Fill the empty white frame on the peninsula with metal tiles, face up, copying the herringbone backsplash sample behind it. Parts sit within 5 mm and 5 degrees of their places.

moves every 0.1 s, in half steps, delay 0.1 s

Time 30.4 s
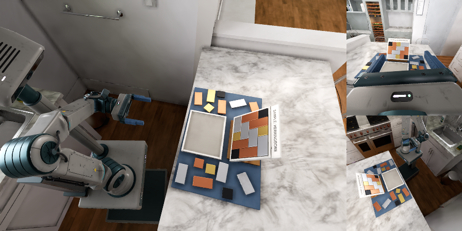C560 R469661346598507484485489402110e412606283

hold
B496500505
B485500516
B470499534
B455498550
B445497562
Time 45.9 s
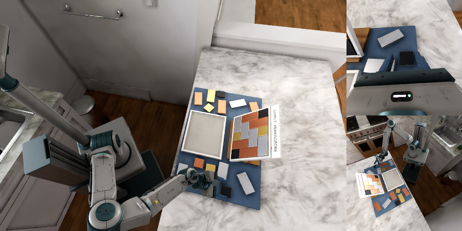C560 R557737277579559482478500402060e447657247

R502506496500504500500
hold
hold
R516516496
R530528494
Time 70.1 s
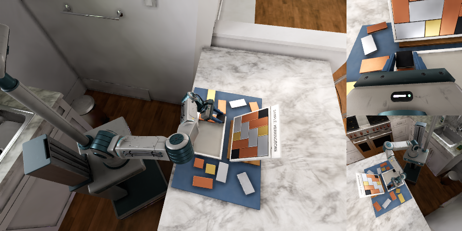C560 R565735375582554479475501403048e502668308

R500510500
R500514500
R500516500
R500516500
R500514500
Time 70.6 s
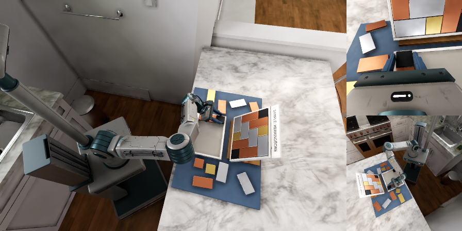C560 R565738375582554479475500403048e503670308

R500508500
R500504500500500500510
R500500500500500500508
R500500500
hold
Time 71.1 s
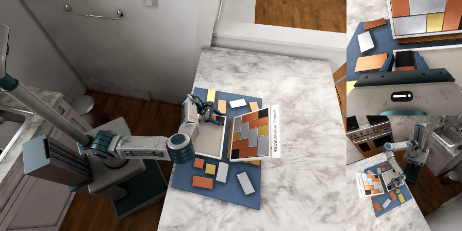C560 R565740375582554479475501403056e503671308

R500500500
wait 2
R504480504
R511460514500500500540
R534454539500498500540
R556464562500496500540e510506548
R574476573500496500513e514520561
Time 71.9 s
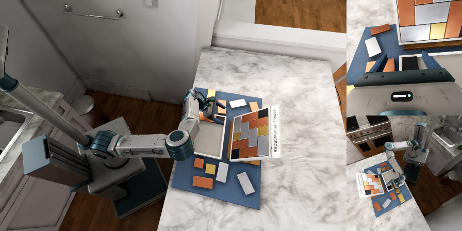C560 R570733380582554480476500403107e503668311

R577482573500496500500e514526567
R583486570500494500500e512530568
R587490566500492500500
R593496555500492500500
R598498545501492499500
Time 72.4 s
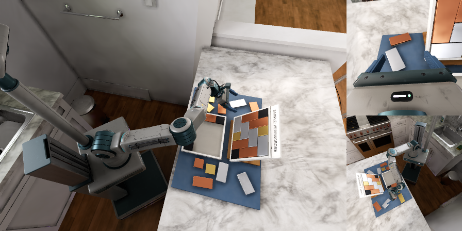C560 R590729398582554483480500402109e506675328

R603504527500492497500
R604512508500490497500
R601522481501490499500
R589530463501490499500
R565536458
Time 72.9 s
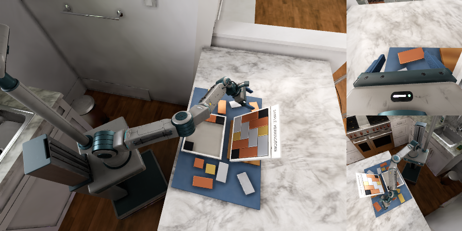C560 R616732400583554489487500401109e507686342

R538538467499496499500
R516528482
R506510492500498500500
hold
R500500500
